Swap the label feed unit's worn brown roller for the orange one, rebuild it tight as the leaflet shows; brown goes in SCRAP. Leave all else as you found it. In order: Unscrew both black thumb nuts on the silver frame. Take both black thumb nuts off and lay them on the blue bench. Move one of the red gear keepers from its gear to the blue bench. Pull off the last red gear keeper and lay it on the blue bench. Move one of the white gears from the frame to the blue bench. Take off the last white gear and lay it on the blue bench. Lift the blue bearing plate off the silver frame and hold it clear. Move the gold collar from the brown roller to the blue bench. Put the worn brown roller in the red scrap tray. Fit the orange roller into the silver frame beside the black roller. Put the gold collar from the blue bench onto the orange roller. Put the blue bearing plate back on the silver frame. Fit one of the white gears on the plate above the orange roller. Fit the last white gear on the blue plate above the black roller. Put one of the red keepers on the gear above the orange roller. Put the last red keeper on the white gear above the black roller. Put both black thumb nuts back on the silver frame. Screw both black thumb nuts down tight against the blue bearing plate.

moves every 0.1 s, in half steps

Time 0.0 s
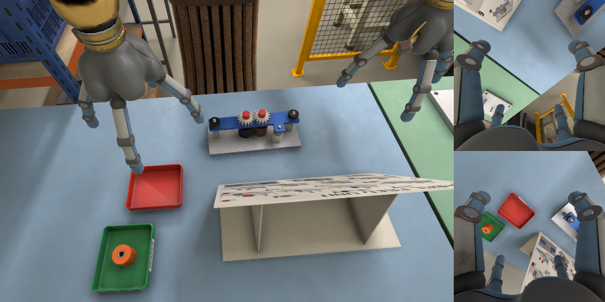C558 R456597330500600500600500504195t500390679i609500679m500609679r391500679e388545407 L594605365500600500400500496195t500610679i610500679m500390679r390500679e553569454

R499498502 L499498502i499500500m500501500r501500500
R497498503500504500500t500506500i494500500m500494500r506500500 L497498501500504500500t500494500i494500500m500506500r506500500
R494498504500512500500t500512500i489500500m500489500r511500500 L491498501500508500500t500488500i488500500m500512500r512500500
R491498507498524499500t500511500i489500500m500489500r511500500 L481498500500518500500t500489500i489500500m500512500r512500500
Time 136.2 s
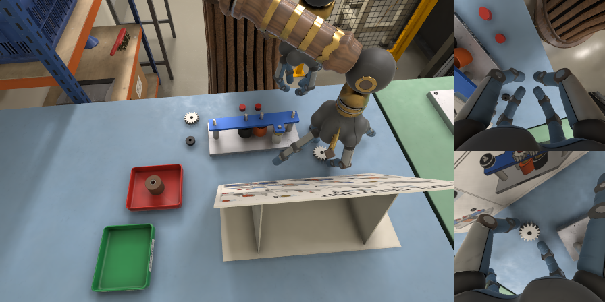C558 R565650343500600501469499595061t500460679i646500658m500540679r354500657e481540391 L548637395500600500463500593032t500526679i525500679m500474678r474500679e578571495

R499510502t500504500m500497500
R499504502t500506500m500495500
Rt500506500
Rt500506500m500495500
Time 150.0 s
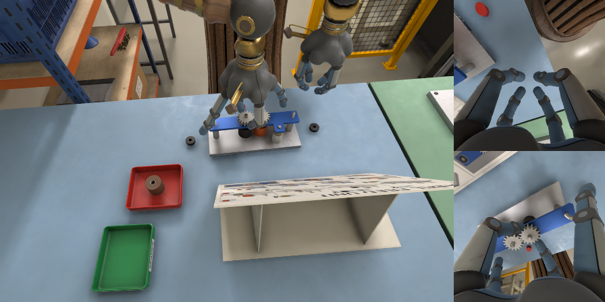C558 R510632359500600499460500591041t500471678i626500673m499532678r384500677e419537403 L563637396500600500463500593032t500526679i526500679m500474678r474500679e577571499

Rt500501500i501500500m500499500
Rt500499500m500501500
Rt500498500m500501500
R501498503t500497499m500501499
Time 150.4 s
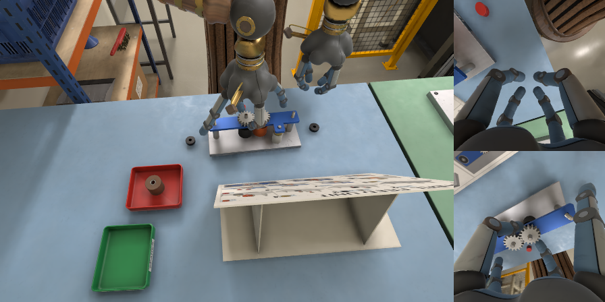C558 R510632359500600499460500591046t500469678i626500673m499534679r384500677e419537403 L563637395500600500463500593032t500526679i526500679m500474678r474500679e577571499

R501494503t500496500i501500499m500502500r498500499 L499498502
R501488503t500493500i509500494m500507500r486500493 L488498500499496502500
R499482502500502500500t500493501i512500492m501507500r483500491 L472500497499490502500
R490478501500508500500i517500487m501504500r480500488 L444500492500480500500
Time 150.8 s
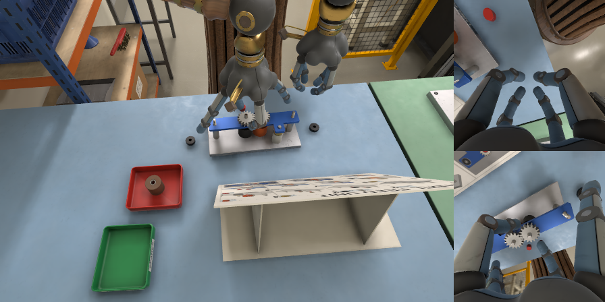C558 R510630359500600499461501592059t500462679i633500669m499540679r370500670e418537402 L559637395499600500458500591032t500526679i526500679m500474678r474500679e578571498

R475478499500516500500r485500490 L418498486500470500500
R452486495500530500500t500499500i509500493r489500491 L390502481500462500500
R427494489500544500500i508500493e463512550 L377510480500456500500
R404498485500558500500i509500492r495500496e455516567 L383524481499458502500
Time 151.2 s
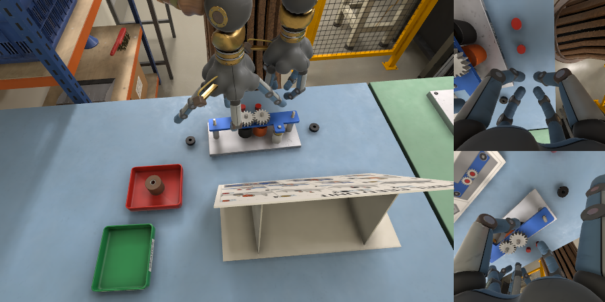C558 R497627357500600499487501599061t500460679i640500663m500540679r360500663e411538409 L535639390501600500433501575032t500526679i526500679m500474678r474500679e579571486

R387500482500570500500i505500496r497500497e454516573 L403534484498464503500
R383508481500574500500i505500496e462518575 L432532489498476503500
R387518482500570500500i504500496r495500496e474520571 L461522495498486503500
R403530484502560501500i502500498r491500492e489520557 L485510498
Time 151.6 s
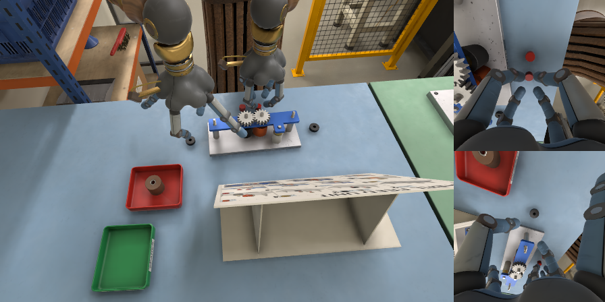C558 R472630352501600500540500592061t500460679i644500660m500540679r360500663e402541427 L521645388501600500422501563032t500526679i526500679m500474678r474500679e579569475

R423538489501548503500i502500498r491500492
R449532492499532502500i504500496r496500496
R472520497499518502500
R487508499499508502500r499500499
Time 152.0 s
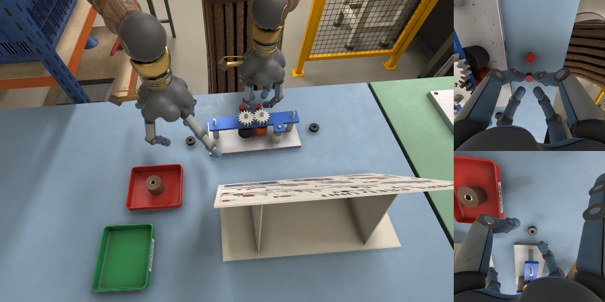C558 R461637350500600500559500581061t500460679i644500660m500540679r357500660e402545434 L521645388500600499422500563032t500526679i526500679m500474678r474500679e579569475

hold
R501498503499500502500r495500496
Rr497500497
Rt500499500
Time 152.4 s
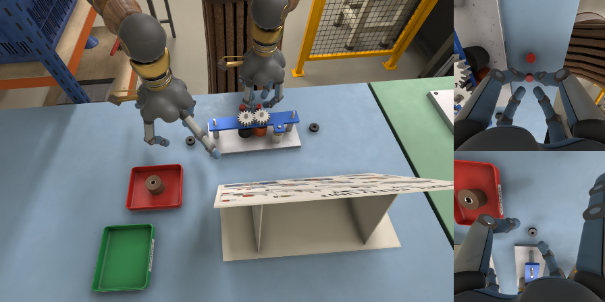C558 R461637350500600500559500581061t500460679i644500660m500540679r354500658e402545434 L521645388500600499422500563032t500526679i526500679m500474678r474500679e579569475

Rt500490503i499500501m500510503r504500503
Rt500468507i487500509m500532506r516500512
Rt500450504i474500516m500555503r528500518
Rt500447498i470500516m500557497r531500517
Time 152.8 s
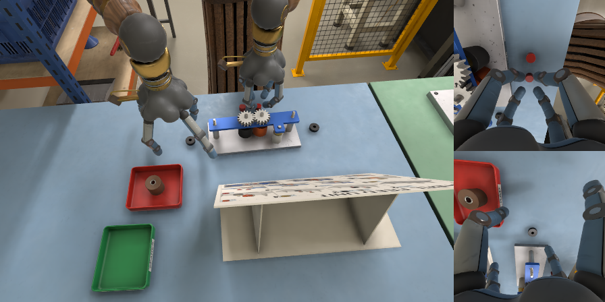C558 R461637350500600500559500581141t500419685i626500672m500580685r374500671e402545434 L521645387500600499422500563032t500526679i526500679m500474678r474500679e579569475

Rt500462494m500540494r522500511
Rt500479495
hold
Rt500497499
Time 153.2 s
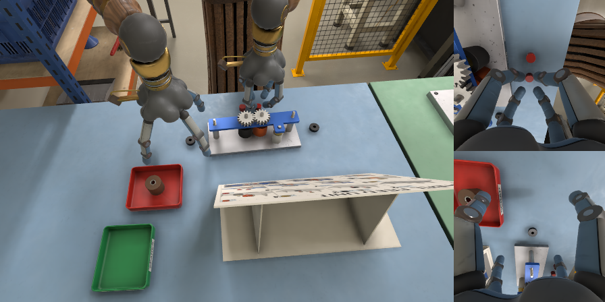C558 R461637350500600500559500581195t500390679i611500679m500609679r390500679e402545434 L521645387500600499422500563032t500526679i526500679m500474678r474500679e579569475

Rt500500499
L501502503
L501508503
L502516501503500499500
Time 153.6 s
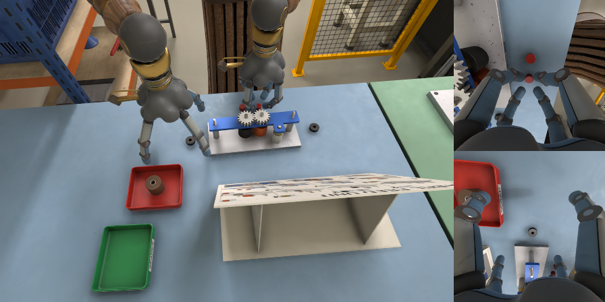C558 R461637350500600500559500581195t500391679i611500679m500609679r390500679e402545434 L521647388500600500422500563032t500526679i526500679m500474678r474500679e579569475

L502524501
L502522501
L502516504
L502508504t500495499i496500500m500504500r504500500
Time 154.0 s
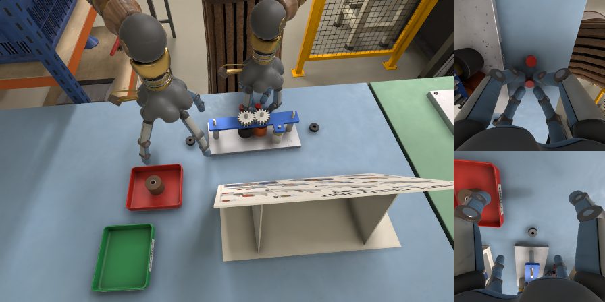C558 R461637350500600500559500581195t500391679i611500679m500609679r390500679e402545434 L521651387500600501422500563031t500525679i526500679m500474678r474500679e579569473

L501504503t500494499r505500500
L502502501t500495500i495500500m500504500r505500500
Lt500496500i495500500m500505500r505500500
Lt500496500i495500500r505500500
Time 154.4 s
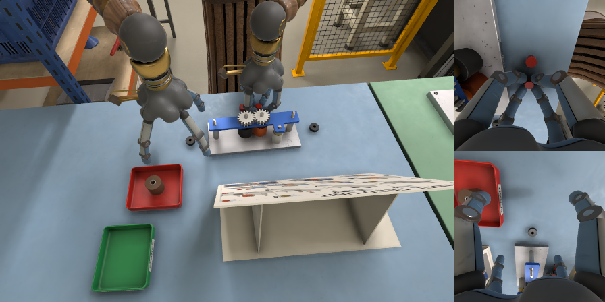C558 R461637350500600500559500581195t500391679i611500679m500609679r390500679e402545434 L521652387500600501422500563020t500519679i520500679m500479679r480500679e579569473

Lt500495500i495500500m500505500r505500500
Lt500501500i495500500m500500499r501500500
Lt500495497i492500496m500508496r509500495
Lt500488493i483500489m500518490r518500489
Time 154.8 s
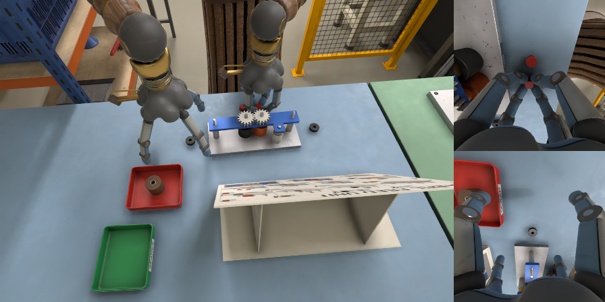C558 R461637350500600500559500581195t500391679i611500679m500609679r390500679e402545434 L521652387500600501422500563017t500517679i517500679m500481678r482500679e579569473

Rt500505500i495500500m500496500r505500500 L502496504t500482489i475500482m500526484r527500482
Rt500511500i489500500m500491500r510500500 L501484503
Rt500512500i488500500m500489500r511500500 L502466501i477500485
Rt500509500i489500500m500490499r511500499 L501444498
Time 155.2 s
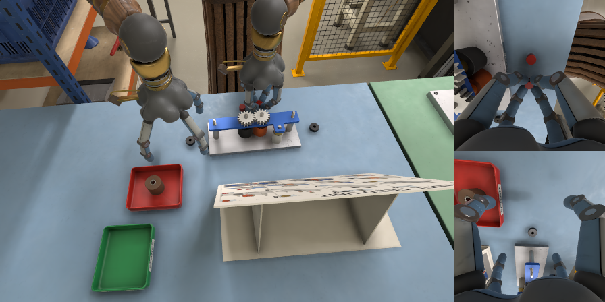C558 R461637350500600500559500581177t500402679i599500679m500599679r401500679e402545434 L521647387500600501422500563014t500516678i516500678m500482678r482500678e579569474

Rt500506500i488500500m500490499r511500499 L501426487
Rt500505500i490500500m500490500r510500500 L499416462e510488448
Rt500505500i495500500m500495500r505500500 L501416436500498500500e511478416
R502498501t500504500i500499500m500499500r501500500 L502424410
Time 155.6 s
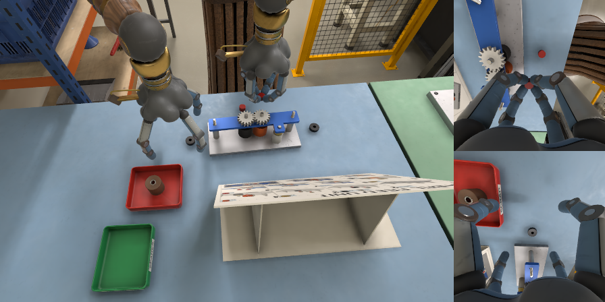C558 R461637350500600500559500581160t500409679i589500679m500589679r411500679e402545434 L521629377500600500422500562014t500516678i516500678m500482678r482500678e581567465

Rt500499501i494500501m500494501r507500501 L500440407
Rt500497500i499500500m500499500r501500500 L500462423
Rt500503500i499500500m500499500 L499486448
Rt500505500i496500500m500496500r504500500 L501502475
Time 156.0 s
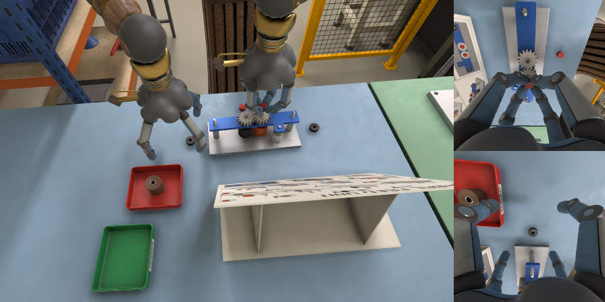C558 R461637350500600500559500581157t500410679i587500679m500587679r413500679e402545434 L521624361500600501422500562014t500516678i516500678m500482678r482500678e580560447

Rt500502500i501500500m500500499r499500500 L503508495
Rt500501500m500501500 L503506502
hold
L502500501
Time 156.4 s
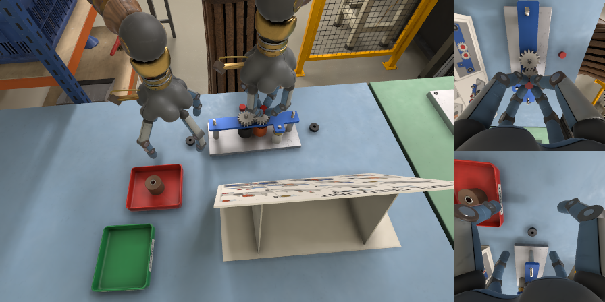C558 R461637350500600500559500581155t500412679i587500679m500587679r413500679e402545434 L521625361500600500422500562014t500516678i516500678m500482678r482500678e580560447

hold
hold
hold
Rt500502500m500499500r501500500 L500500504
Rt500507500i494500500m500493500r507500500 L500502504
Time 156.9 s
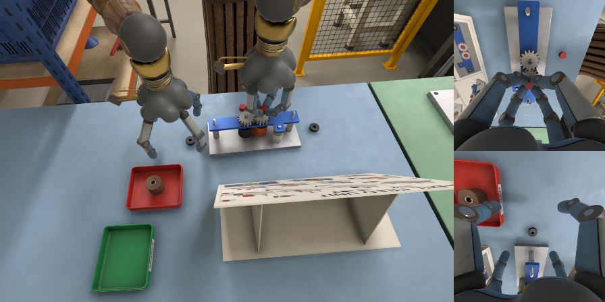C558 R461637350500600500559500581156t500413679i587500679m500588679r413500679e402545434 L521625361500600500422500562014t500516678i516500678m500482678r482500678e580560447

Rt500512500i489500500m500489500r511500500 L501506503t500485491m499525485r526499484
Rm500489500r511500500 L502508501
Rt500507500i489500500m500488500r511500500
Ri490500500m500490500r505500500 L502502501
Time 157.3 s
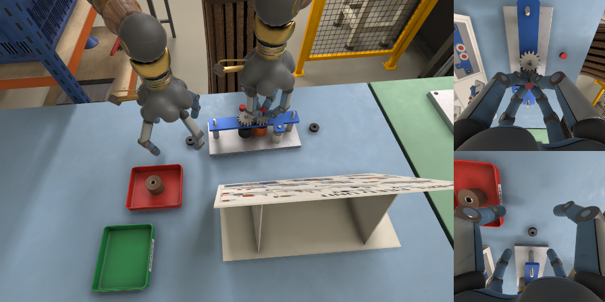C558 R461637350500600500559500581131t500425679i576500679m500575679r425500679e402545434 L521627361500600500422500562014t500516678i516500678m500482678r482500679e580560447

Rt500504500i496500500m500495500r505500500 L503500502
Rt500505500i496500500m500497500r504500500 L504500505
Rt500499500i495500500m500495500r506500500
Rt500502500i489500499m500490499r511500499 L500500504
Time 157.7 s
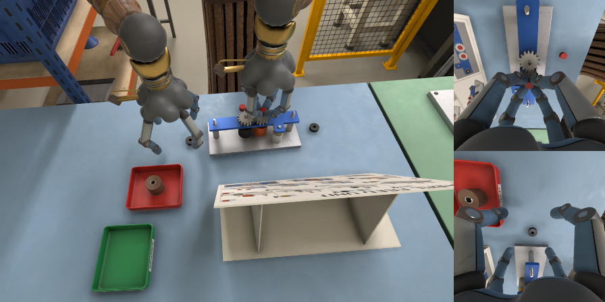C558 R461637350500600500559500581121t500429679i569500679m500569679r431500679e402545434 L521627361500600500422500562014t500516678i516500678m500482678r482500679e580560447

Ri499500500m500499500r501500500
Rt500507499i495500499m500496499r505500499 L499500502498500499500
Rt500502499i505500500m500505500r495500500
Rt500501500 L502500501
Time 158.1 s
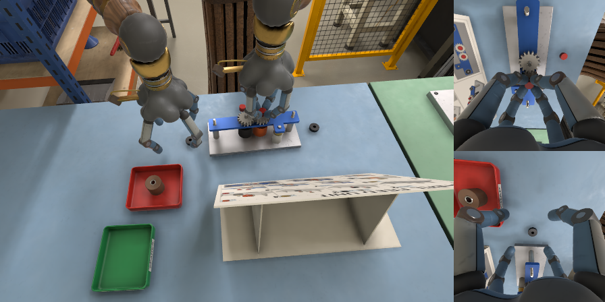C558 R461637350500600500559500581112t500433679i564500679m500564678r436500678e402545434 L520627361500600500422500562014t500516678i516500678m500482678r482500679e580560447

Li478499486m498525484r526498483
hold
hold
Rt500506500i494500500m500494500r506500500 L503504502
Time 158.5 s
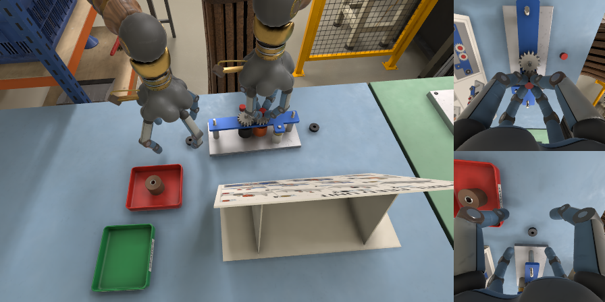C558 R461637350500600500559500581117t500432679i568500679m500568679r432500679e402545434 L520627361500600500422500562014t500516678i516500678m499482678r482500678e580560447

Rt500511500i488500500m500488500r512500500 L503508502
Rt500512500i488500500m500488500r512500500 L502514501
Rt500501500i498500500m500499500r501500500 L502514501
Rt500505499i494500499m500494499r506500499 L503512502
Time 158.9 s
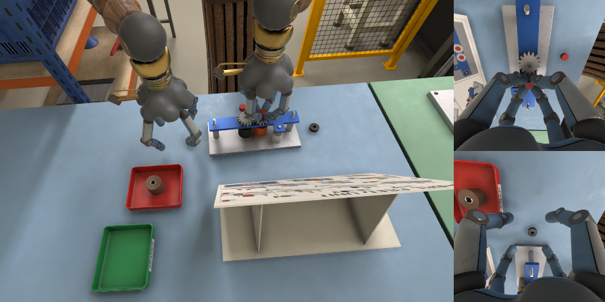C558 R461637351500600500559500581096t500442679i558500679m500558679r442500679e402545434 L520629361500600500422500562014t500516678i516500678m499482678r482500678e580560447

Rt500503500i497500500m500498500r502500500 L503508502
Rt500505500i495500500m500496500r505500500 L503502502
Rt500502500i497500500m500498500 L502496501
Rt500506498i491500498m500491498r509500498 L502494501
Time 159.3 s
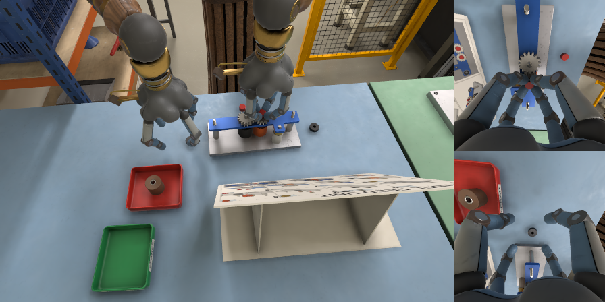C558 R461637350500600500559500581090t500446679i554500679m500555678r445500679e402545434 L520629361500600500422500562014t500516678i516500678m499482678r482500678e580560447

Rt500501500i499500500m500499500r501500500 L502492501m500524485
Rm500500501
Rt500497501i504500501 L502492501
hold
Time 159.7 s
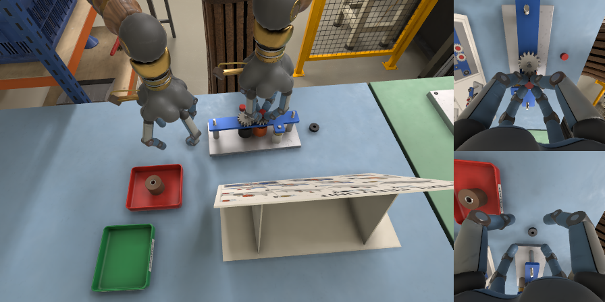C558 R461637350500600500559500581087t500446679i553500679m500553679r447500678e402545434 L520629361500600500422500562014t500516678i516500678m500482678r482500678e580560447

hold
Rt500506500i495500500m500494500r505500500 Lt500492495i489500493m500513493r514499492
Rt500512500i489500500m500489500r511500500 L502494501t500499500i499500500m500501500r501500500
Rt500512500i488500500m500488500r511500500 Lt500501500i501500500m500499500r499500500
Rt500512500i488500500m500488500r511500500 L502492501t500501500i501500500m500498500r499500500
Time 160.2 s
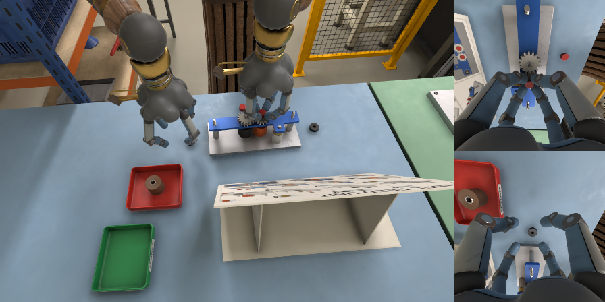C558 R461637350500600500559500581065t500458679i543500679m500543679r456500679e402545434 L521628361500600500422500562018t500518679i518500679m500481679r480501680e580560447

Rt500512500i488500500m500488500r511500500 Lt500501499i502500499m500498499r499500499
Rt500511500i488500500m500488500r511500500 L503494502t500502499i503500499m500498499r498500499
Rt500505500i495500500m500494500r510500500 L502486504t500506499i506500500m500495500r495499499
Rt500503500i495500500m500495500r505500500 L500476504t500507500i506500501r495499500
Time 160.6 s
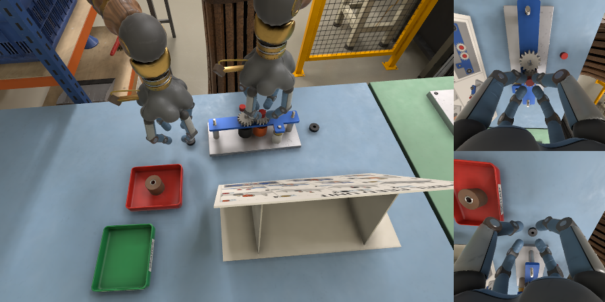C558 R461637350500600500559500581043t500469679i532500679m500532679r468500679e402545434 L521626361500600499422501562026t500523678i522500678m500477678r477500678e580560447

Ri498500499m500497499r501500499 L497466510t500505501m500496501
Rt500505498i493500497m500492497r504500497 L494460517i503500501
Rt500501499i498500499m500497499r502500499 L485476540
Rt500504498i494500498m500494497r506500498 L474502563
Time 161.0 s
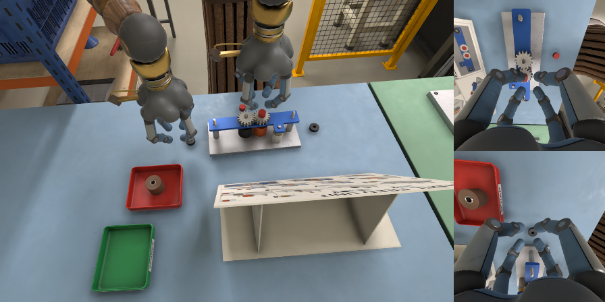C558 R461637350500600500559500581034t500472678i528500677m500526678r471500677e402545434 L518620366500600499421500562032t500526679i525500679m500475678r474500679e580561450

Rt500506498i491500497m500491496r510500497 L463530585e495520548
Rt500508497i489500495m500489495r512500495 L458550594
Rt500496502i505500503m500506503r496500503 L465568582
Ri509500504 L476578560
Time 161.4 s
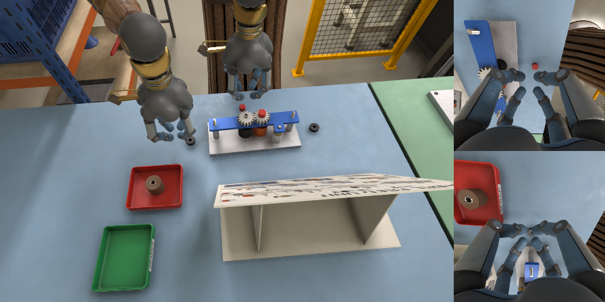C558 R461637351500600500559500581027t500475677i523500676m500522676r477500676e402545434 L510633384501600500422501562032t500526679i525500679m500475678r474500679e578566462

L488572532
L496560514
L501540503
Rr499500500 L501524503
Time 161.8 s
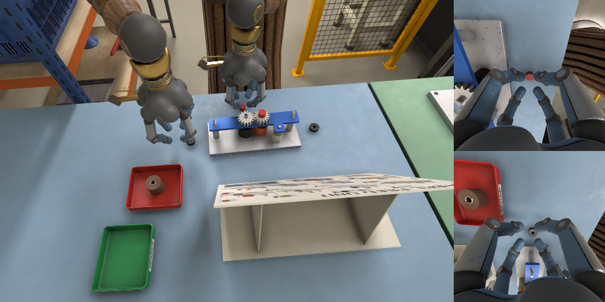C558 R461637350500600500559500581038t500471679i529500678m500529679r472500679e402545434 L509645387501600500422501562032t500526679i525500679m500475678r474500679e577567465

L502510504
hold
hold
hold
hold
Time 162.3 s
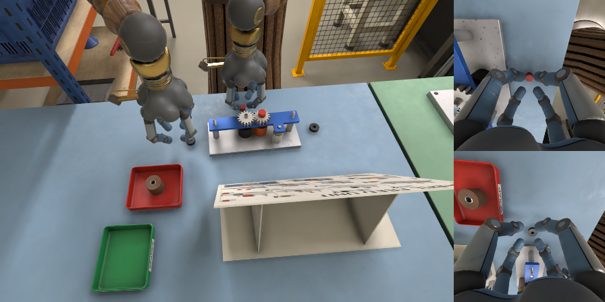C558 R461637350500600500559500581038t500471679i529500679m500529679r471500679e402545434 L509645387500600500422501562032t500526679i525500679m500475678r474500679e577567466

L500506500
L500514500502500501500
L501520503
L501522503
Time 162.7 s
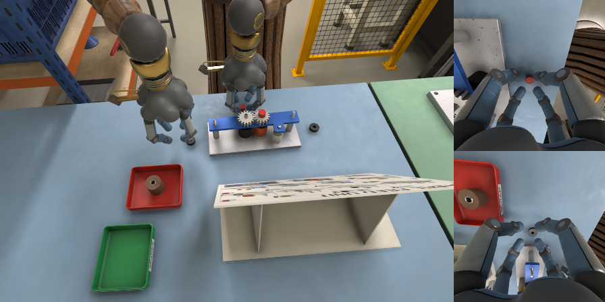C558 R461637350500600500559500581038t500471679i529500679m500529679r471500679e402545434 L508648387500600501422500562032t500526679i525500679m500475678r474500679e577567465

L501518503
L502512504t500497500i498500500m500502500r503500500
Lt500495500i495500500m500504500r505500500
L502502504t500495500
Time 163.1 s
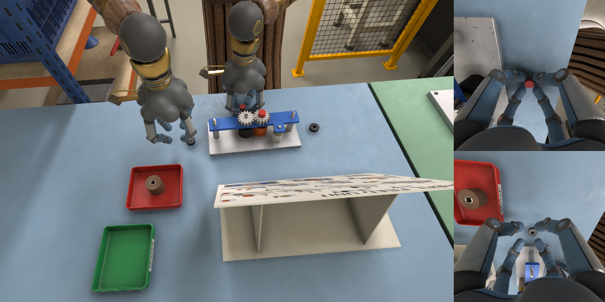C558 R461637350500600500559500581038t500471679i529500679m500529679r471500679e402545434 L508652387500600501422500562028t500524679i524500679m500476679r476500679e577567465

L502500501t500495500i495500500m500504500r505500500
Lt500495500i495500500m500504500r505500500
Lt500495500i495500500m500504500r505500500
Lt500495500i495500500m500505500r506500500
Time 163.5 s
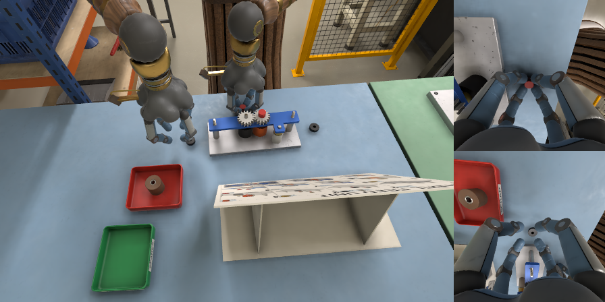C558 R461637350500600500559500581038t500471679i529500679m500529679r471500679e402545434 L508652387500600501422500562018t500518679i519500679m500480679r481500680e577567464

Lt500497498i494500497m500505498r506500497
Lt500490493i485500490m500515491r516500490
Lt500484489i476500483m500524484r524500483
L501488503t500483489i474500483m500525484r526500483
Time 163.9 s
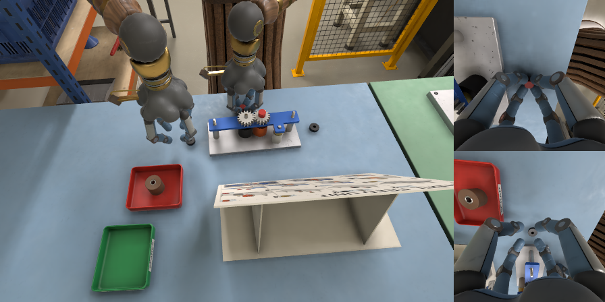C558 R461637350500600500559500581038t500471679i529500679m500529679r471500679e402545434 L508652387500600501422500562015t500517678i517500679m500482678r483500679e577567464

L502472501r525500484
L503448499i476500485
L502428492
L502416469t500484491
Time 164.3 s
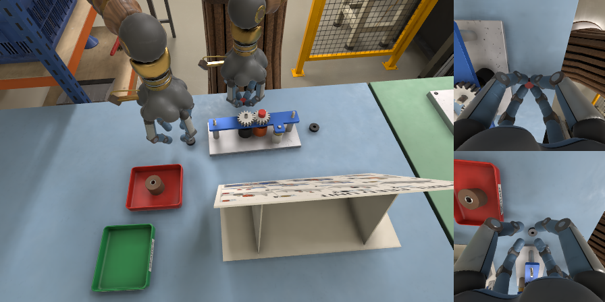C558 R461637350500600500559500581038t500471679i529500679m500529679r471500679e402545434 L509642386500600500422500562014t500516678i517500678m500482678r483500678e577567465

L504412442
L506420415e503466406
L507434402
L507460414
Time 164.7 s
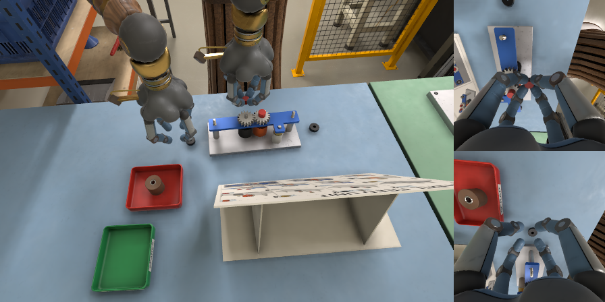C558 R461637350500600500559500581038t500471679i529500679m500529679r471500679e402545434 L510625369500600500421500562014t500516678i517500678m500482678r483500678e577561448

L503482437
L503500467
L503508490
L503508502
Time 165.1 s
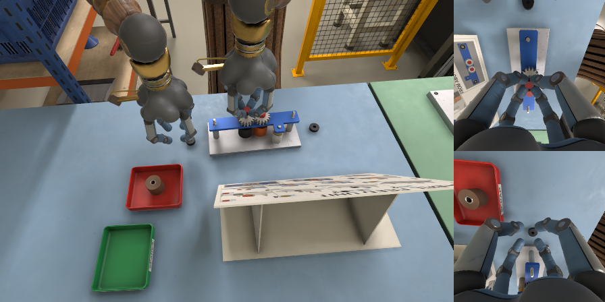C558 R461637350500600500559500581038t500471679i529500679m500529679r471500679e402545434 L510624359500600501422500562014t500516678i517500678m500482678r483500678e576556440

hold
hold
hold
hold
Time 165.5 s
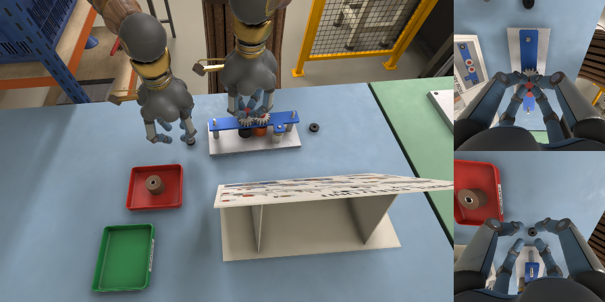C558 R461637350500600500559500581038t500471679i529500679m500529679r471500679e402545434 L510625359500600501422500562014t500516678i517500678m500482678r483500678e576557440

hold
hold
L500500504
L499504506497500501500
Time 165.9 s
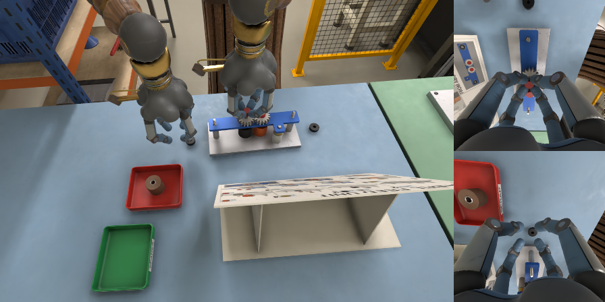C558 R461637350500600500559500581038t500471679i529500679m500529679r471500679e402545434 L510625359500600500422500562014t500516678i517500678m500482678r483500678e576557441

L500508507t500484490i476499485
L501508505
L502506501
hold
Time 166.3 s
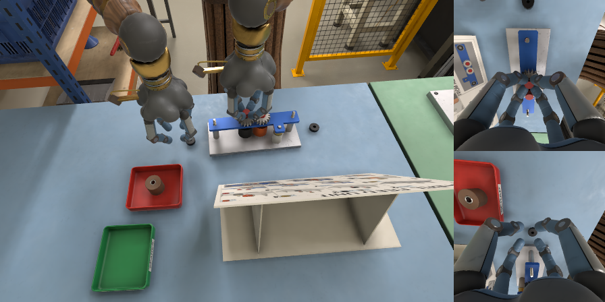C558 R461637350500600500559500581038t500471679i529500679m500529679r471500679e402545434 L510627360500600500422500562014t500516678i517500678m499482678r483500678e576557441

L503500502
hold
L502500504
L501500505
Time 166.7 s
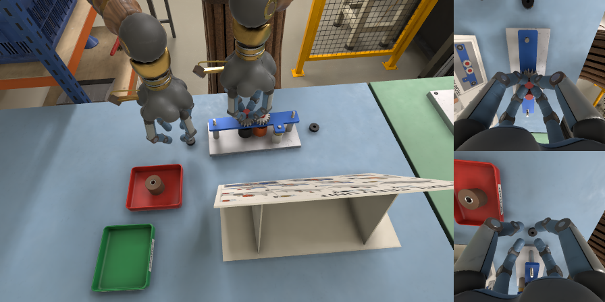C558 R461637350500600500559500581038t500471679i529500679m500529679r471500679e402545434 L510627360500600500422500562014t500516678i517500678m499482678r483500678e576557442

L498500503
L497500501
L500500500
L502500501m501524484
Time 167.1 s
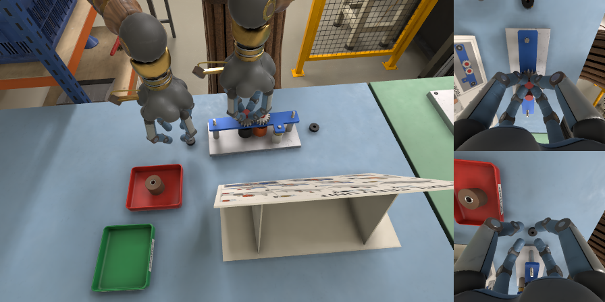C558 R461637350500600500559500581038t500471679i529500679m500529679r471500679e402545434 L510627360500600500422500562014t500516678i517500678m499482678r483500678e576557442

hold
hold
L502504501
L502508501
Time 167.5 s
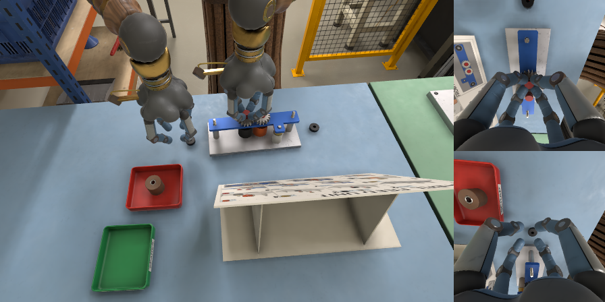C558 R461637350500600500559500581038t500471679i529500679m500529679r471500679e402545434 L510628360500600500422500562014t500516678i517500678m500482678r483500678e576557442

L502512501
L502514501
L502514501
L502510501
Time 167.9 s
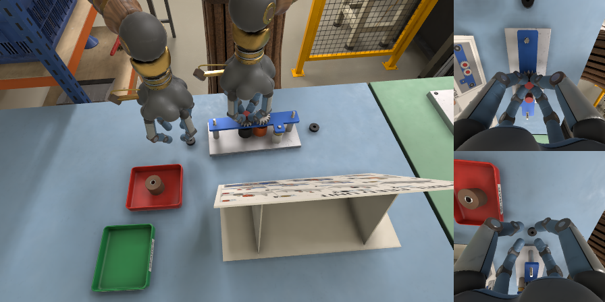C558 R461637351500600499559501581038t500471679i529500679m500529679r471500679e402545434 L510629360500600499422500562014t500516678i517500678m499482677r483500678e576557442

L502504501
L502498501
L502494501
L502492501
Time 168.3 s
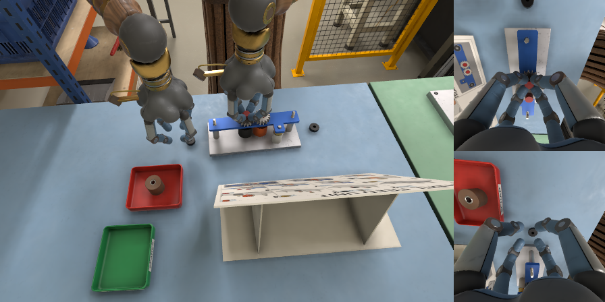C558 R461637350500600500559500581038t500471679i529500679m500529679r471500679e402545434 L510629360500600500422500562014t500516678i517500678m499482677r483500678e576557442

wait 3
L502494501t500488493i482499490m501519489r519499488
Lt500496498i494500497m500507497r507500497
Lt500501500i501500500m500499500r499500500
L502494501t500501500r499500500
